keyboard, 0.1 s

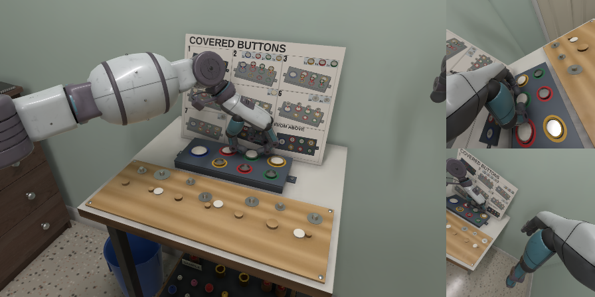R 272 160 306, 0 100 0, 34 0 94, 119, tips 21 -14 152, 30 130 154, 6 130 155. L 76 461 669, 5 100 3, -99 5 14, 12, tips 25 -34 134, 26 -78 136, 9 -55 82. Camera 486, 0 55 83, 100 1 0

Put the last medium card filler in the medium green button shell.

L> q1 x4 thumb 0 2 1 index -1 -1 1
